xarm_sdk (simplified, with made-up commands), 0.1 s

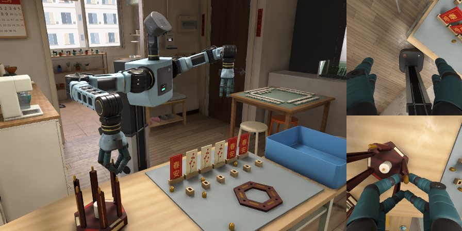R 210 -640 186, 0 0 -100, 48 88 1, 7, tips 18 -11 130, 19 12 130, -19 5 128, -19 -5 128. L 430 130 291, 0 0 -100, 0 -100 0, 112, tips 19 66 131, 19 -66 131, -19 -66 131, -19 66 131. Base. Camera 677 -1262 620, -36 88 -32, 93 37 -1
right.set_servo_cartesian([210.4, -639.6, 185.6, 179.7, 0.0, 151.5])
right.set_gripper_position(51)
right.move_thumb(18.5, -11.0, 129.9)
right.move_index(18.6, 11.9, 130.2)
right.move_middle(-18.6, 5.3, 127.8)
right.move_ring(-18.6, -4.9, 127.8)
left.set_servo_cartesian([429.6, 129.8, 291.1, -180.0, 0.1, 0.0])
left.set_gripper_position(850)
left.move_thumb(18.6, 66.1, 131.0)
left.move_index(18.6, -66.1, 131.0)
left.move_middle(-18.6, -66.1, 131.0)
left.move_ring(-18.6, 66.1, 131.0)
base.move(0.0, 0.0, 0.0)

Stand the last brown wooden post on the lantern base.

right.set_servo_cartesian([210.6, -640.2, 183.7, 179.6, 0.0, 151.5])
right.set_gripper_position(0)
right.move_thumb(18.5, 7.0, 121.0)
right.move_index(18.6, -18.0, 112.4)
right.move_middle(-18.6, -14.9, 115.5)
right.move_ring(-18.6, 16.2, 114.7)
left.set_servo_cartesian([429.7, 129.3, 290.9, -180.0, 0.1, 0.0])
base.move(0.0, 0.1, 0.0)
